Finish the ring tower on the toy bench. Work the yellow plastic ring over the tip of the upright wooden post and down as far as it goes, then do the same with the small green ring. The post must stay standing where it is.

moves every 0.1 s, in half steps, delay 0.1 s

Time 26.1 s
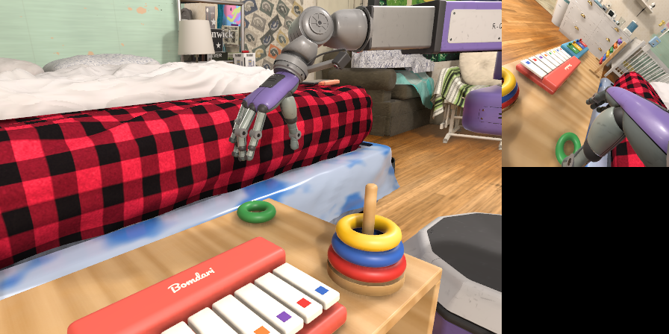C518 R504543401500600500422500437093t515490622i521604619m504605623r487606620l472601599e551490425

R471592534
R485590522501498502500
R494572511
R500544504
R502520499
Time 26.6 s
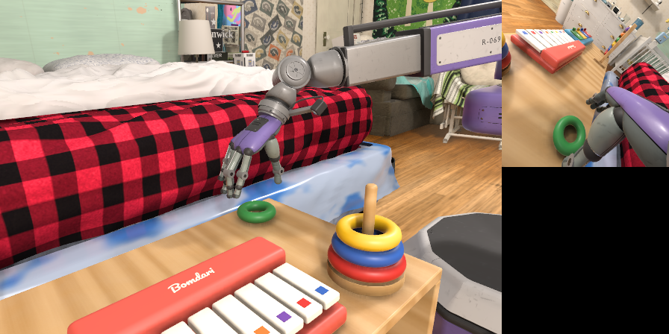C518 R498563408500600500424500435093t515490622i521604619m504605623r487606620l472601599e543507433

hold
hold
hold
R500516500500498500500t500502500i500498500m500498500r500498500l500499501
R499534498i500499500m500499500r500496500l500498501
R501544497t500507501i500497501m500497500
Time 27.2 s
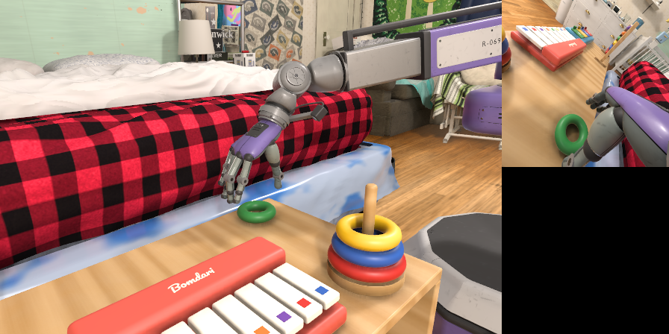C518 R498565408500600500424500435093t515490622i521603619m504604623r487605620l472601599e543510433

R502542499t500502500i500499501
R502534499t500504501
R502526499t500508501i500497501m500497501
R502512499t500499499i500499500m499500500
Rt500497499
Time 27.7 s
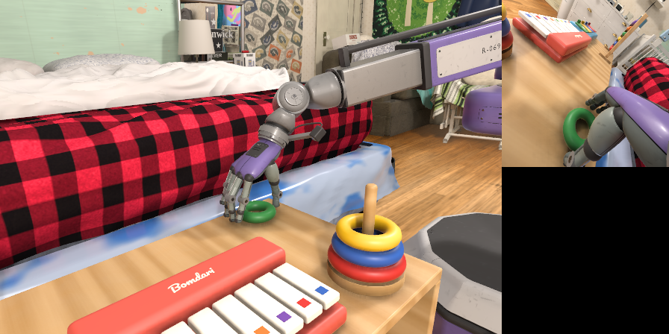C518 R498574408500600500425500434089t515497623i521601620m505601623r487602620l472599600e543518433

Rm500501500
Ri500501500
hold
Rt500504500m500496500r500497500
Rt500505500i500497501r500495500l500499501
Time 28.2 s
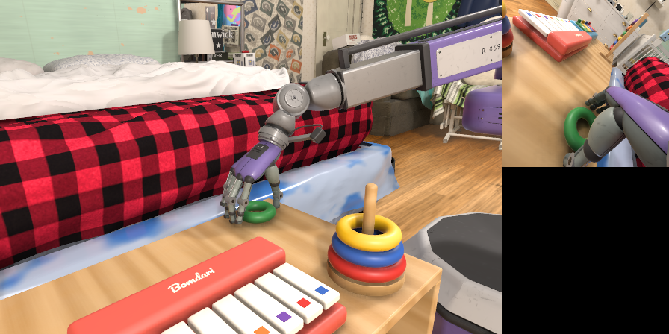C518 R498575408500600500424500434092t515494622i521601620m504601623r487602620l472599600e543518433

Rt500505500i500496501m500496500
Rt500505500i500496501m500496500r500496500
Rt500505500i500496501m500495500r500496500l500498501
Rt500505500i500499500r500496500l500497502
Rt500504500i500499500m500496500r500496500
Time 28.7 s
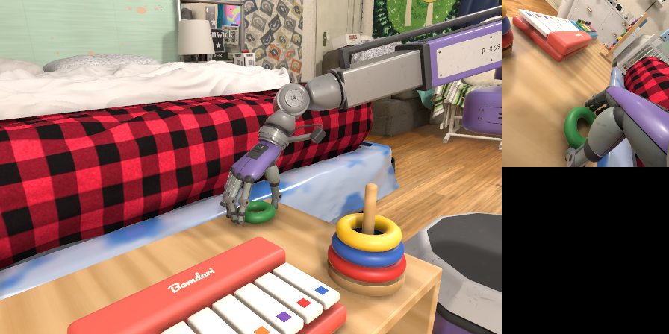C518 R498575408500600500424500434080t515501622i521596621m504595623r487595620l472598600e543518433

Rt500499500i500498501m499500500r500496500l500497501
Ri500495501r500496500l500497502
Ri500492502r500496500
Ri500490501m501500500r500496500l500499500
Rt500503500i500494501r500496500l500498501
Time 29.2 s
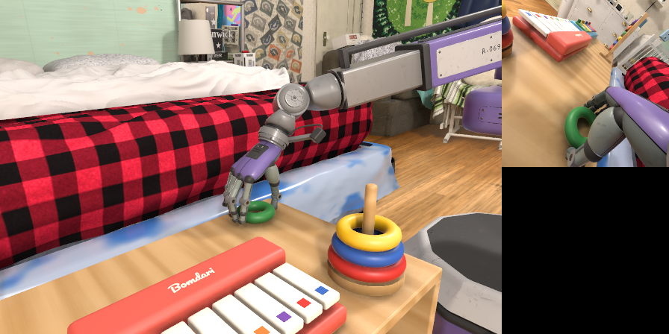C518 R498575408500600500424500434077t515501622i521591622m503594623r488589620l472593603e543518433

Rt500510501i500494501m501498500l500495502
Rt500516500i499493501m500496500l500494502
Rt501516500i499490501
R502498499
R502484499r500499500
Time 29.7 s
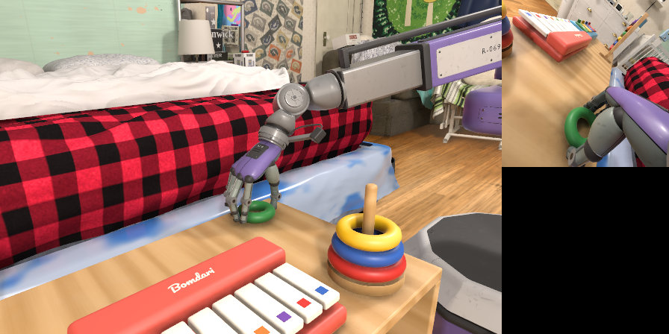C518 R498575408500600500424500434073t515503622i521590623m504592623r488586620l472587605e543518433

R502460499i500489501
R501432497
R505412496
R513400486
R526402469
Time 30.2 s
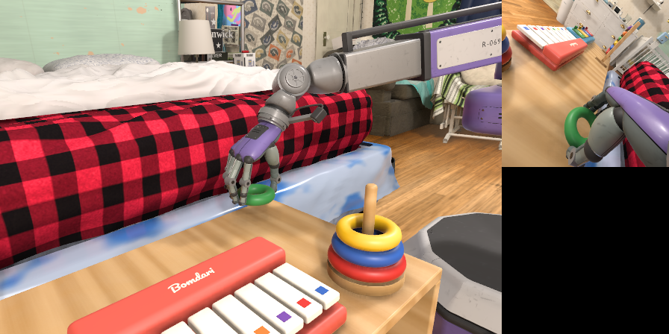C518 R498563408500600500424500434073t515503622i521590623m504592623r487586620l472586605e543508432

R539414453
R549428438
R557444430
R563458423
R566468420
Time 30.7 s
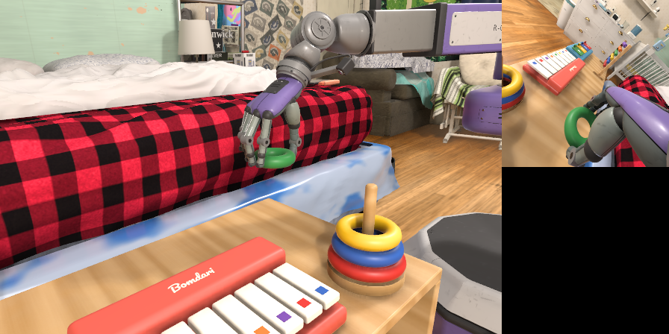C518 R508542396500600500424500435073t515503622i521590623m504592623r487586620l472586605e553491422

R568476414
R566482415
R568488414
R567492417
R566496420
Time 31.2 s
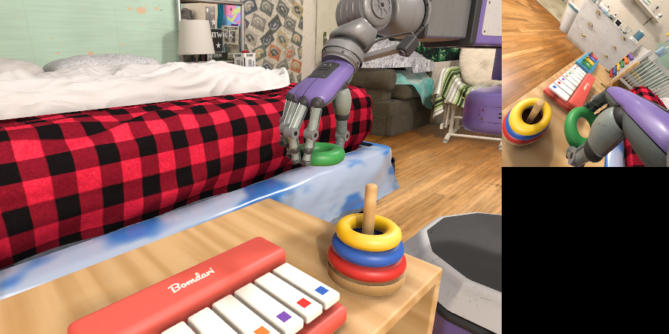C518 R525536375500600500424500435073t515503622i521590623m504592623r487586620l472586605e568486405

R557500430
R544500446
R529500466
hold
R505502496
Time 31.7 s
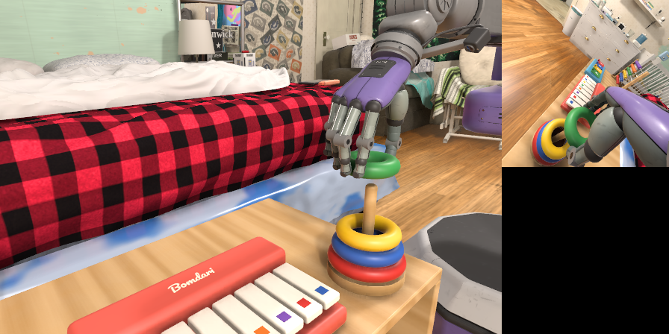C518 R537535359500600500424500434073t515503622i521590623m504592623r487586620l472586605e578486393

hold
hold
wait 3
R503502501502500499500
hold
hold
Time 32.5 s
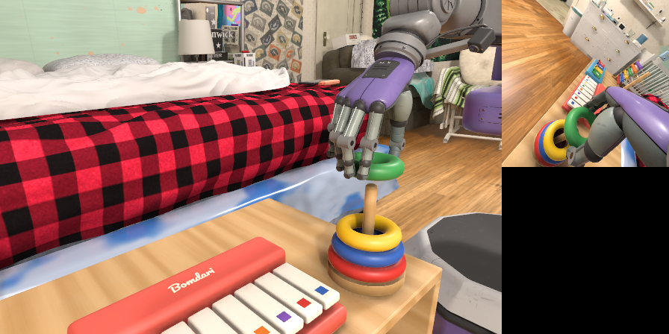C518 R538535359500600500424500434073t515503622i521590623m504592623r487586620l472586605e578486393

hold
R502518499
R502538499498502501500
R502558499
R502568499
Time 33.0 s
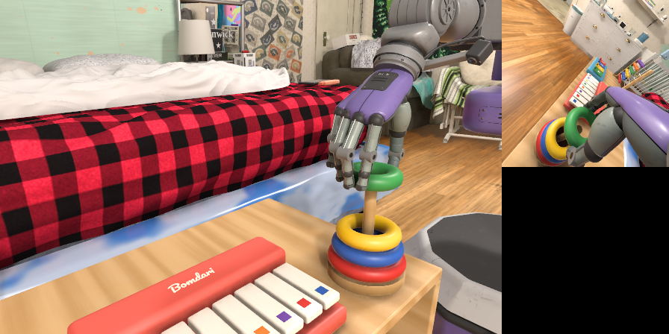C518 R538540359500600500424500435073t515503622i521590623m504592623r487586620l472586605e578489393

R503568501
R503556501
R502542499
R502528499
R502514499
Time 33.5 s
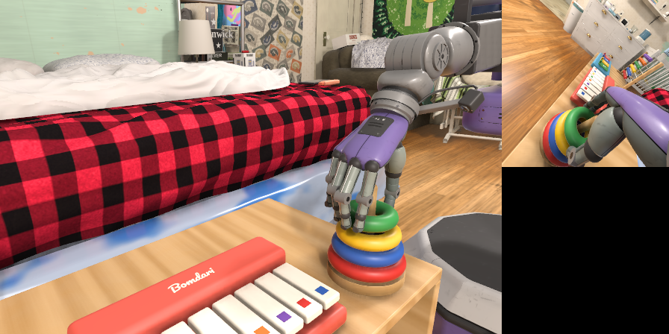C518 R538554359500600500424500435073t515503622i521590623m504592623r487586620l472586605e578501393

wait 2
Rt500510500i499492501
Rt500504500i500497500m500499500
Rt500499500i500501500m500501500r500501500
Rl500501500
Rt500499500i500501500m500501500r500502500
Rt500499500i500501500m500502500l500502499
Rt500497500i500503499m500504500r500503500l500503499
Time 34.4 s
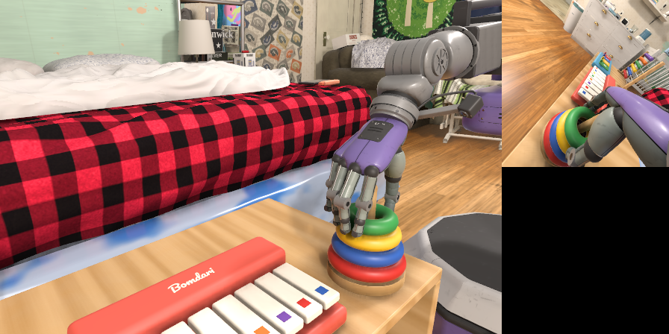C518 R538555359500600500424500435077t515501622i521592622m504593623r487587620l472587605e578502393

Rt500493499i500508498m500507500r500509500l500506498
Rt500492500i500509498m500509500r500511500l500507497
Rt500495500i500506499m500506500r500509500l500507497
Rm500502500r500506500l500506497
Rm500499500r500504500l500504498
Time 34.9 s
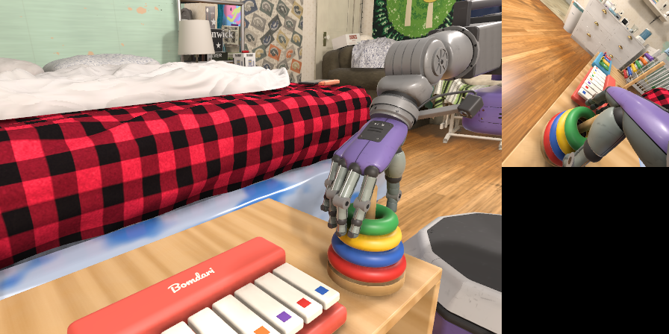C518 R538555359500600500424500435093t515493622i521601620m504603623r487599620l472596601e578502393

R502496499
R502470499
R502440499
R503412501
R506394504
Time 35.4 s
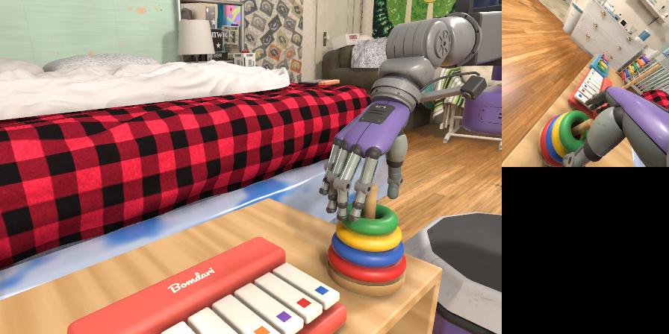C518 R538547359500600500424500435093t515493622i521601620m504602623r487602620l472599600e578498393

R521392513
R536402524
R540428528
R537452525
R523478514
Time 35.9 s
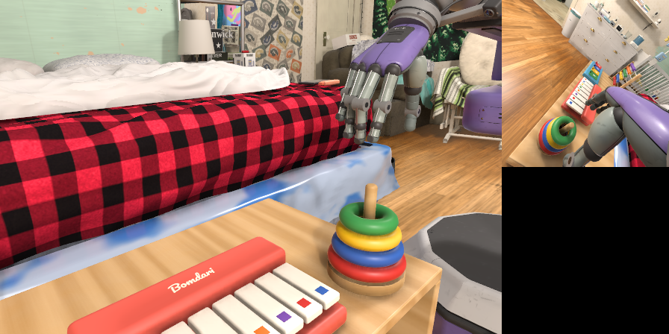C518 R544524364500600500424500435093t515493622i521601620m504602623r487602620l472599600e584478397

hold
hold
hold
hold
hold
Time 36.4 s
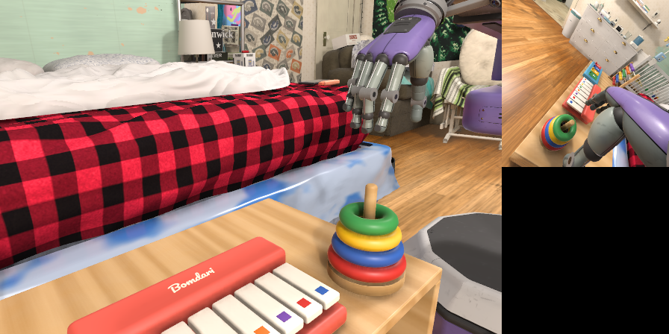C518 R546522365500600500424500435093t515493622i521601620m504602623r487602620l472599600e586475399

hold
hold
hold
hold
hold
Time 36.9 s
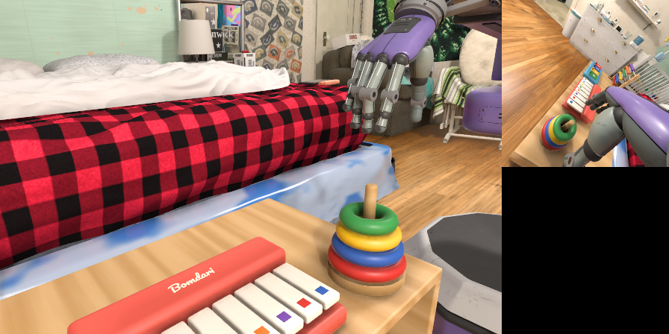C518 R546522365500600500424500435093t515493622i521601620m504602623r487602620l472599600e586475399

done
